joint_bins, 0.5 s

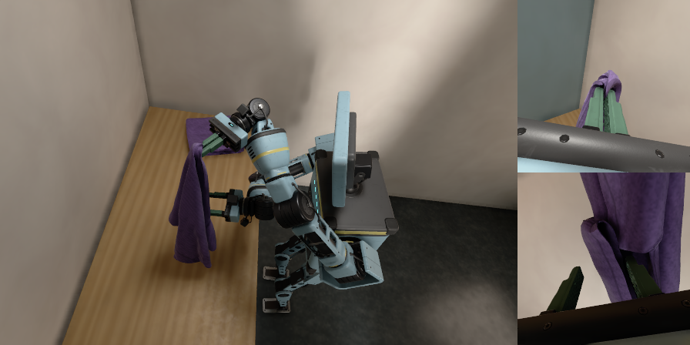R joints 69 -12 -56 101 -26 -104 51, 513 62 482, 97 -10 -20, 11 99 2, 60. L joints 140 -8 -88 48 32 -113 67, 533 90 806, 67 74 -10, 74 -67 -1, 4. Torso joints 512. Base. Camera 465 612 1436, -11 -60 -80, -99 -2 16

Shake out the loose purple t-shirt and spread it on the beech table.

118 140 127 144 126 128 127 140 128 128 128 128 128 128 128 0 128 128 128 128
